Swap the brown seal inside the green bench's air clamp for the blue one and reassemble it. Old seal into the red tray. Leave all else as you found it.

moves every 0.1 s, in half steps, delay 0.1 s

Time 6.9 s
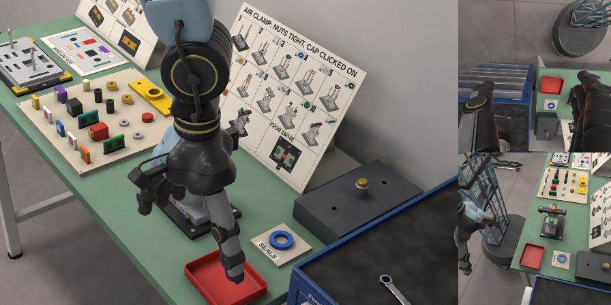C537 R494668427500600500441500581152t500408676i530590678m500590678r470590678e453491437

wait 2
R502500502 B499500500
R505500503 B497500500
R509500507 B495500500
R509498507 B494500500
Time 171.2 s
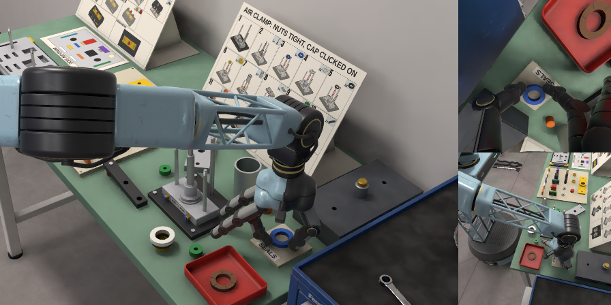C537 R535736495500600500403500524030t500472676i530625656m500525678r470624657e454618427

R507502533
R506502525
hold
R500502502504498499500t500497500m500504500
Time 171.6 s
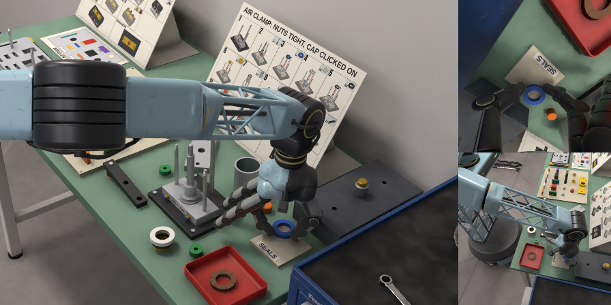C537 R536736502500600499403500524030t500472676i530625656m500525678r470624657e457619432

R498502498508498499500t500492500m500508500
R498502498514500498500t500487500m500513500
R499502496520500497500t500484500m500516500
R499502496522500495500t500485499m500514499
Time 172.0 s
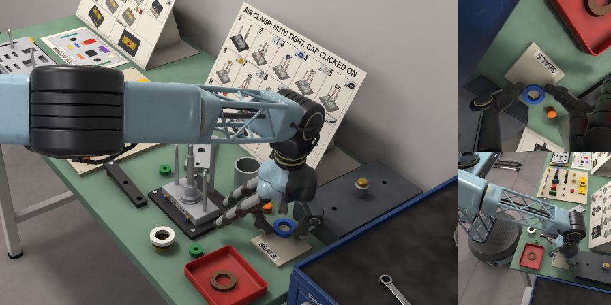C537 R536736502501600504403500523040t500468676i530625656m500531678r470624657e456620429

R499502494522500495500t500489499m500510499
R500502500524500495500t500495500m500505500
R503502508524500495500t500506500i500498502m500494500r500498502
R504502516524500495500t500511499i500493506m500486499r500496504e486540459
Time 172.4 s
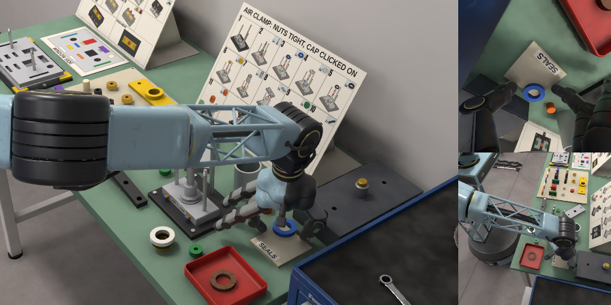C537 R536736502505598519403500523067t500454675i530625656m500544677r470624657e452624419

R503500522522500495500t500513499i500493506m500484498r500493506e487544461
R502502518522500495500t500499501i500501499m500502501r500502499e487540465
R501508510520500495500t500497501m500505502e488538469
R501512504514500496500t500496501e491532477
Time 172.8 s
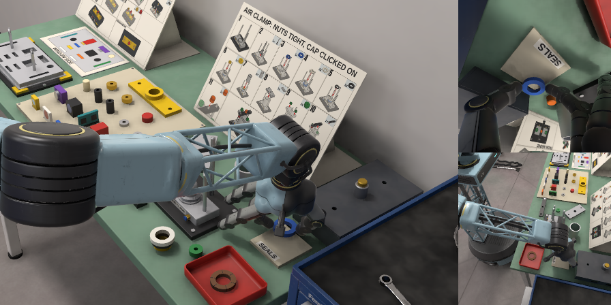C537 R537736506508594534403500523044t500464675i530620661m500532676r470620661e449632412

hold
R500500500i500501499
hold
hold
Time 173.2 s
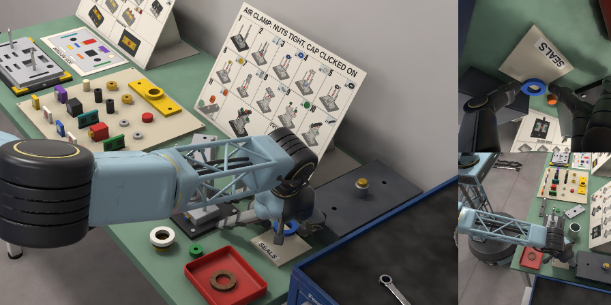C537 R537738507510591539403500523054t500460676i530624657m500538678r470625657e448636409

R503500504
R503498506t500501500m500498500
R503498506t500505500m500495500
Rm500495500
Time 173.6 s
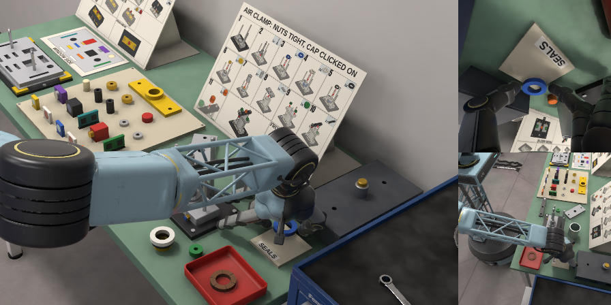C537 R538738507510591539403500523054t500460676i530624657m500537678r470625657e448636409

Rt500505500m500495500
Rt500501500m500499500
R498500500t500502500i500498501m500495499r500498501
Rt500505499i500493506m500490498r500495504
Rt500507498i500493506m500487496r500493506
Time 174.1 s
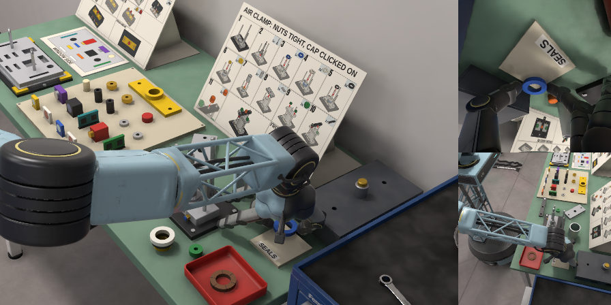C537 R538737507510591539403500523046t500464676i530624658m500534678r470624658e448636409

R500498500i500492506m500489497r500492506
R500488500t500509498i500492506m500488497r500492506
R500472500i500492506r500492506
R500446500i500492505r500492505
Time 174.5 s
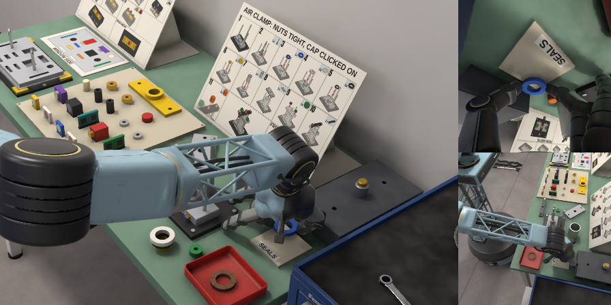C537 R538737507510591539403500523044t500464676i530615665m500531678r470615665e448635409

R498424500500502500500i500492505r500492505e487460494
R494404503500516502500i500492505r500492505e479434495
R488398504500530502500i500492505r500492505e471410498
R481406507500540500500i500492504r500492505e467392507
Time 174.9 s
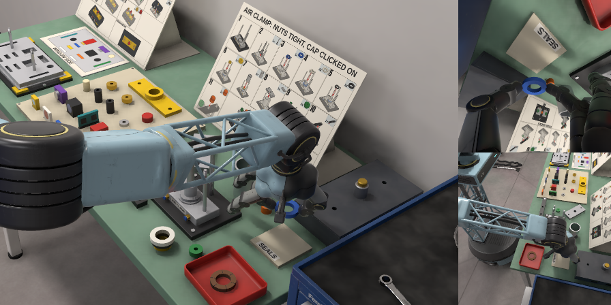C537 R537722507511591539404500527044t500464676i530605671m500531678r470606671e445626409

R473422510500546500500e463388513
R471430510500548500500e461386524
R467436513500548502500i500497501
R463442513500546502500e459392540
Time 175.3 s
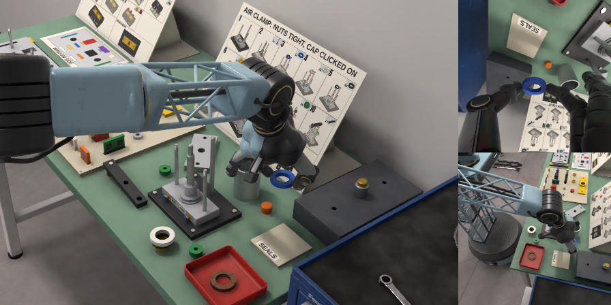C537 R533705509523591533417500557044t500464676i530597675m500531678r470598675e438602411

R460446516500544500500e459400542
R458448516500544500500e456402550
R452454517500546502500e454398565
R448458521500546502500e452400577
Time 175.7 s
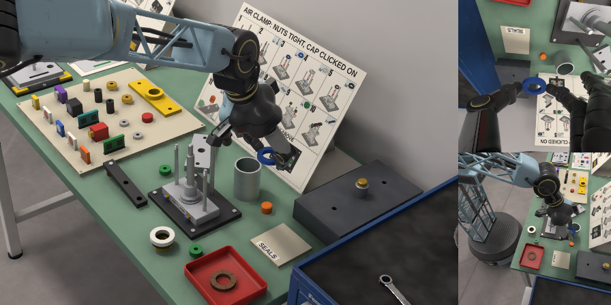C537 R525693512533591524441500580044t500464676i530595676m500531678r470598676e429580421

R446460521498544500500e451406581
R442466522498546500500e449414588
R435472525498550502500e448420594
R429478528500552502500e448428596
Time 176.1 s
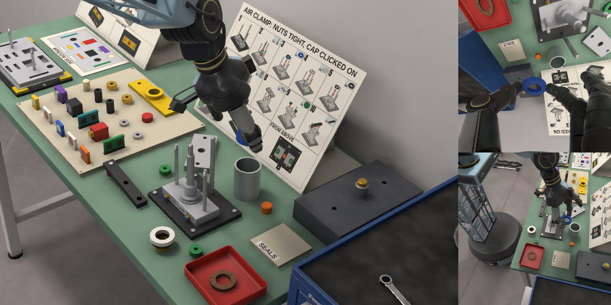C537 R514685515539591512470500595044t500464676i530595676m500531678r470598676e418560438

R427486528500554502500e456440593
R425502526498556502500e470456591
R423514529498558502500e483472583
R431538528498548500500e507494568
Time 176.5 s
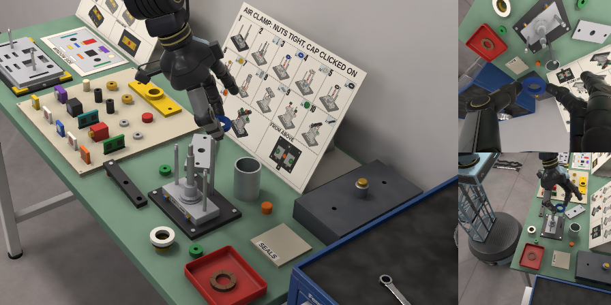C537 R499682521541591497509500600044t500464676i530595676m500531678r470598676e409547457

R446564521498536500500e535514550
R471588510500520502500e559534534
R488598504500508502500e570544523
R496598501e573550516
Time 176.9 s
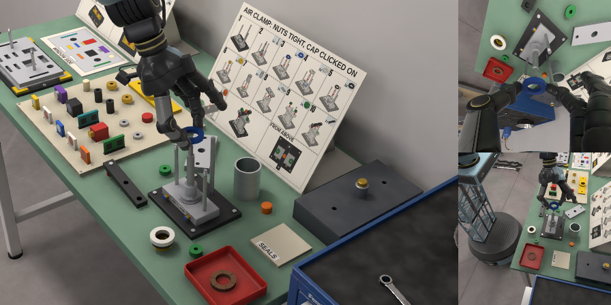C537 R488694525538591485536500593044t500464676i530595676m500531678r470598676e414549469

R498596500e573554516
R500582502e560548512
R500560500e544538508
R498532500
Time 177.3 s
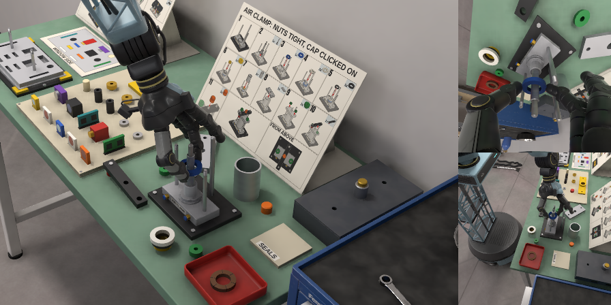C537 R488714525538591485536500593044t500464676i530595676m500531678r470598676e429559472

hold
R500500500
hold
hold
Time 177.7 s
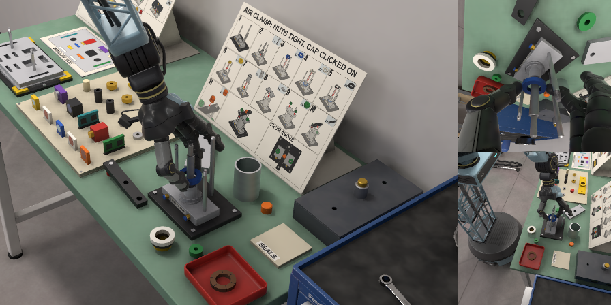C537 R488718525538591485536500593044t500464676i530595676m500531678r470598676e432562473

hold
hold
R500498500
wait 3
R500512500
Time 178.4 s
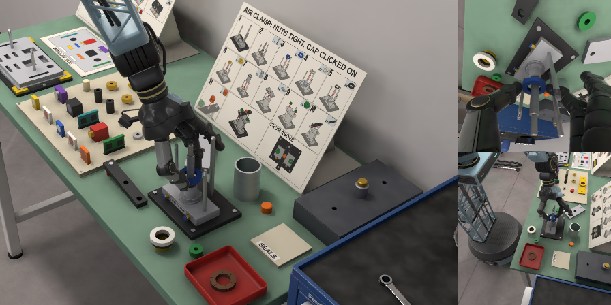C537 R488718525538591485536500593044t500464676i530595676m500531678r470598676e432562473

R500524502
R500536502
R500538502
R498538500
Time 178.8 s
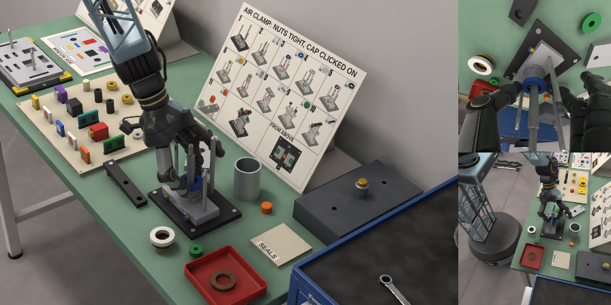C537 R488723525538591485536500593044t500464676i530595676m500531678r470598676e435565474

R498532500e524526501
R500520500
R500506500
hold
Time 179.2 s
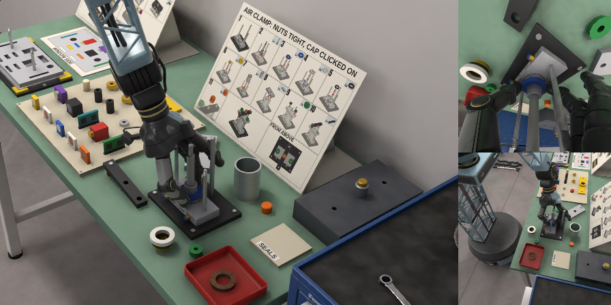C537 R488729525538591485536500593044t500465676i530595676m500531678r470598676e440570474

hold
Rt500507498m500492498
Rt500502500m500497500
Rt500499500m500501500
hold
Rt500499500
Rt500499500m500501500
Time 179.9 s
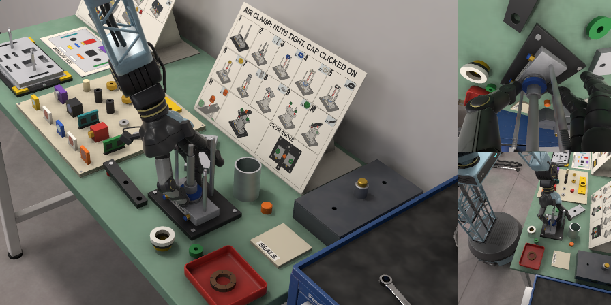C537 R488729525538591485536500593048t500463676i530595676m500534678r470598676e439570474

Rt500496500m500503500
hold
Rt500497500i500502499r500502499
Rt500499500i500514492m500502500r500514492
R500496500i500517491r500516490
R500472500i500521487r500514491
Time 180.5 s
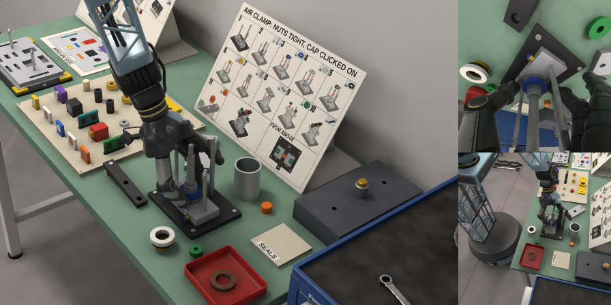C537 R488729525538591485536500593053t500460676i530602672m500537678r470605672e440570474

R500444498500498500500t500499500i500517489m500502500r500511492
R497410496500486500500i500512491r500511491e430434475
R497392492500472502500i500507494m500501500r500509492e410424460
R496396486500462502500e405428454
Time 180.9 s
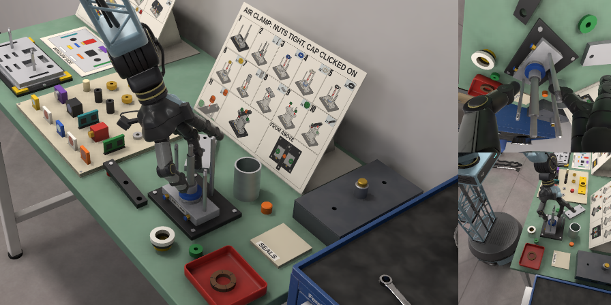C537 R488715525539591488529500596055t500460676i530622659m500538678r470620661e431562472

R494414483500460502500e413440455
R494428483501460504500i500501499e421452454
R493438475501460504500e424460458
R487454461500462502500e427464466
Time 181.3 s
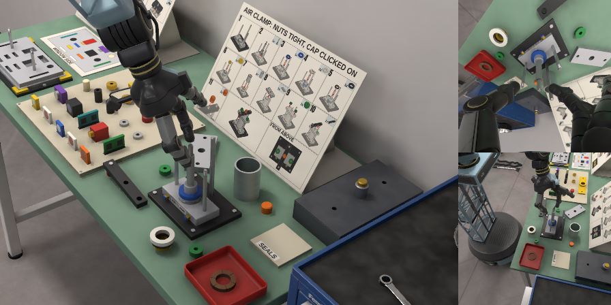C537 R486697522539592499501500600056t500459676i530624657m500538678r470624657e413549463

R481468452500464502500e431468471
R481492446500462502500e454484456
R477526436501456504500e488510427
R474554431501450504500e515534401
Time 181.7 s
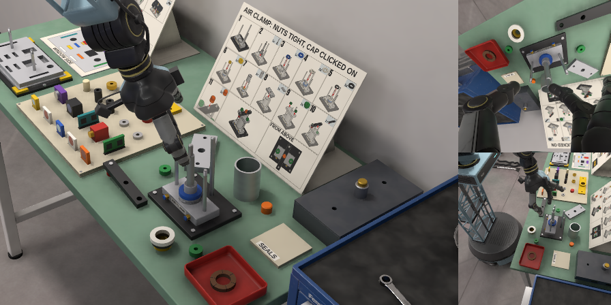C537 R482693512537593509474501596056t500459676i530624657m500538678r470624657e399542457

R477570436501448504500
R481576450498448502500e542558407
R484584458498450502500e549560429
R487592465498454502500e556570434
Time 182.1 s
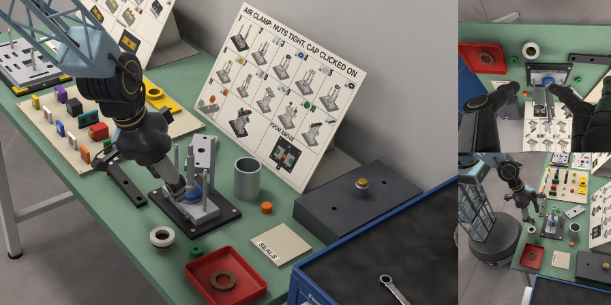C537 R477708500529593521440501580056t500459676i530624657m500538678r470624657e405552436

R490594469498458502500e561572443
R493576481500472502500
R497548492
R498522498
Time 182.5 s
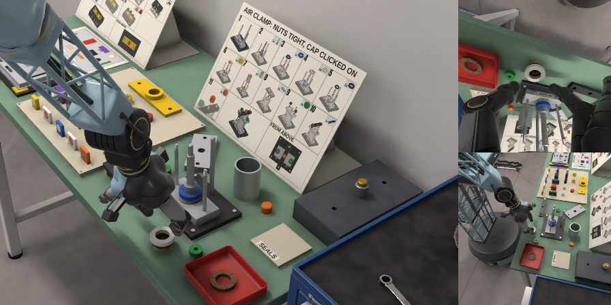C537 R475725495521594528422499562056t500459676i530624657m500538678r470624657e416566425

hold
R500500498498500500500
hold
hold
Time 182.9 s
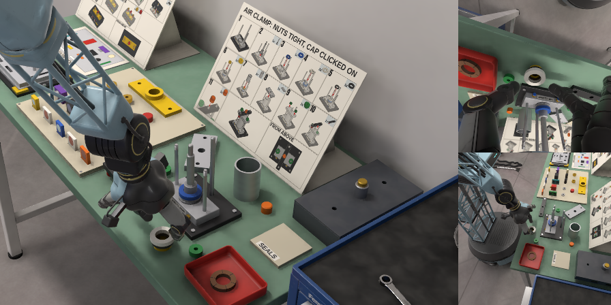C537 R475727495521594527422500562056t500459676i530624657m500538678r470624657e418566426

R500508502
R500516500
R500526502
R500530500e526508527
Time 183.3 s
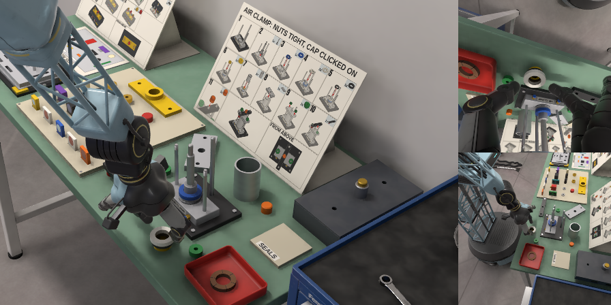C537 R475729495521594527422500562056t500459676i530624657m500538678r470624657e420566428

R498528502e523516507
R498520500t500501500m500498500e515520490
R500510498t500505500m500495500
R500502500
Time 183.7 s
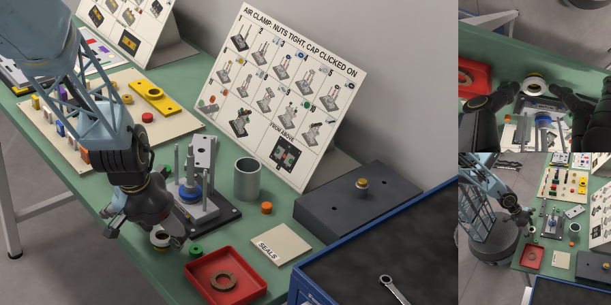C537 R475734495521594527422500562055t500460676i530624657m500538678r470624657e424569430

Rm500495500
Rt500505500m500495500
Rt500501500m500499500
Rt500503500i500498502m500495499r500498502
Rt500506498i500493506m500490497r500494505
R500496500t500507498m500488496r500493506
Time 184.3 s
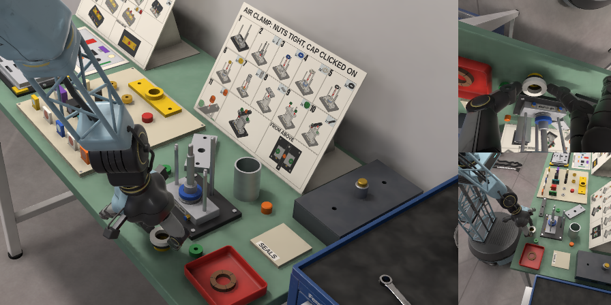C537 R475734495521594527422500562046t500464676i530624657m500533678r470624657e425570430

R502480500i500492506m500489497r500492506
R500458502500504500500t500508498i500492506m500488497r500492506
R501428506500522500500i500492506r500492506e446452503
R502406512500540500500i500492505r500492505e430436518
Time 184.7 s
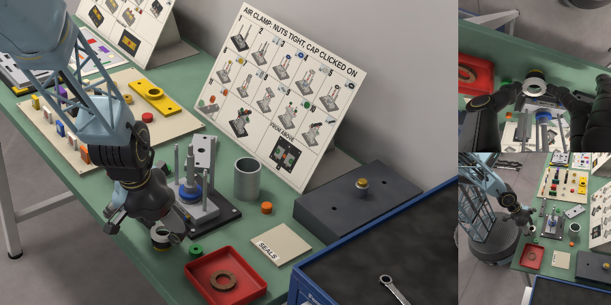C537 R475730495521594526422500563043t500465675i530615665m500531677r470615664e421567430

R505406522500550500500i500492505r500492505e433424556
R508418527500556500500i500492505r500492505e445426584
R513426533500558500500i500492505r500492505e452436591
R518424544500564500500i500492504r500492504e454444593
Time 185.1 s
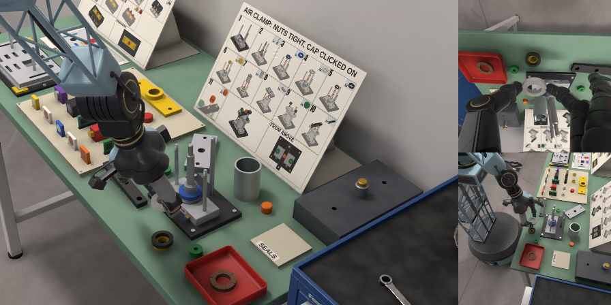C537 R476712499529594518448500585043t500465675i530605671m500531677r470606671e408552441

R524416559500574500500r500493503e461454598
R528420573498578500500e476468592
R528440575498570500500i500496501r500496502
R530458571500560500500
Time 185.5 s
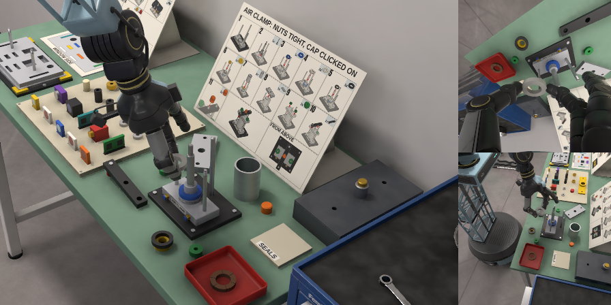C537 R481695510534594501497500600043t500465675i530597675m500531677r470597675e400542460

R529482565500550500500e546518540
R524514555500536500500
R517552538500520500500
R509580519500508500500
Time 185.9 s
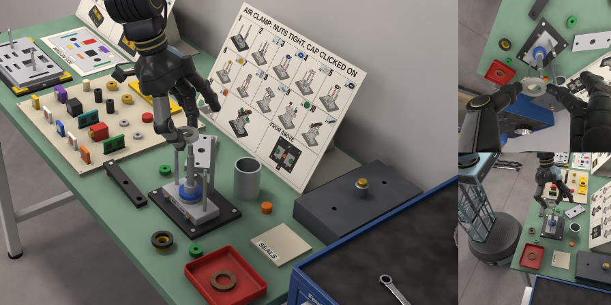C537 R487691523532594489533500594043t500465675i530594676m500531677r470594676e408545470

R501594506e569546521
R500598498e569550519
R499588496e554542527
R498566498e535528532
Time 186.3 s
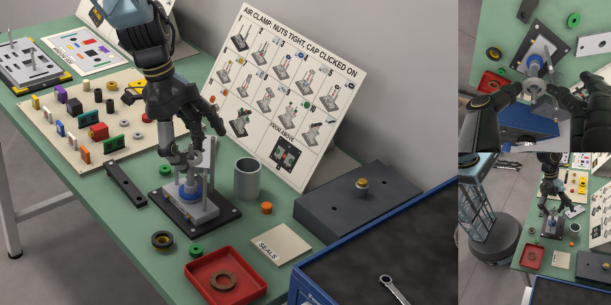C537 R488709525531594487537500593043t500465675i530594676m500531677r470594676e423555475

R496538501
hold
hold
R498500500
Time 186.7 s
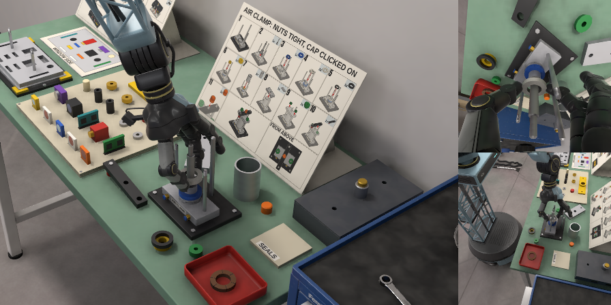C537 R488719525532594488537500593043t500465675i530594676m500531677r470594676e428559479

hold
R500506500
R500516500
R498526502
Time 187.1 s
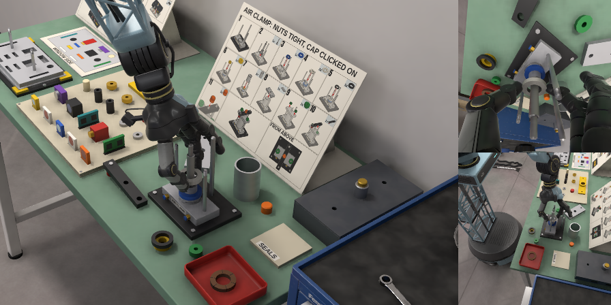C537 R488719525532594488537500593043t500465675i530594676m500531677r470594676e428559479

R500530500
R500528498
R500526500
R498518502
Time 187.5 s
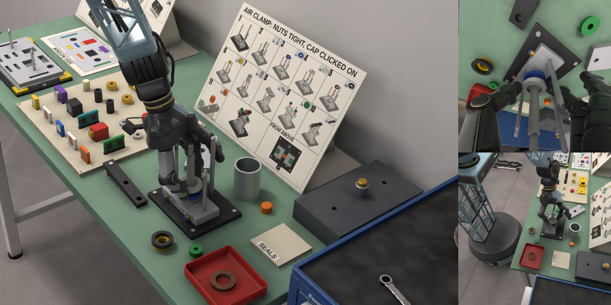C537 R488725525532594488537500593043t500465675i530594676m500532677r470594676e432562481

R500508500
hold
hold
hold
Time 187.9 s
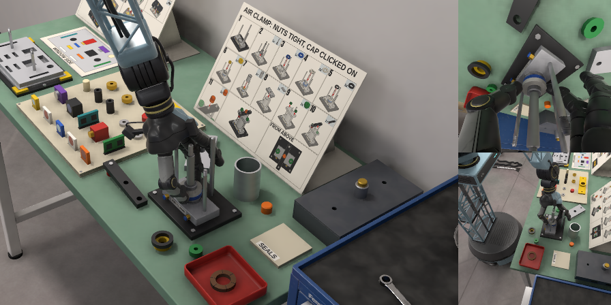C537 R488727525532594488537500593043t500465675i530594676m500532677r470594676e434564482

Rt500504499m500494499
Rt500499500m500499500
Rm500501500
Rt500499500
Rt500499500m500501500
Rt500498500i500502499m500501500r500502499
Rt500496500i500504498m500504500r500504498
hold
Rt500498500i500511495r500511494
Ri500514492r500518489
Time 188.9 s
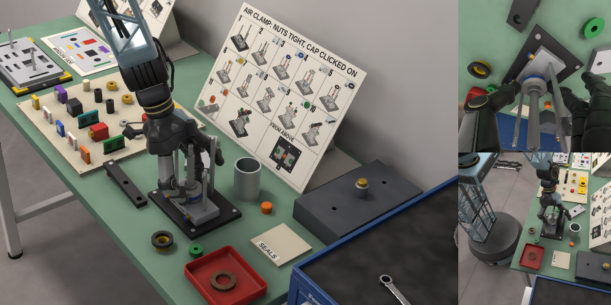C537 R488727525532594488536500593052t500461675i530597675m500536678r470597675e434564482

R500486500i500519488r500520488
R500460500i500518488r500517488e476476487
R498426498500492500500i500513491r500511492e452456470
R497398496500476502500i500507495e429442453
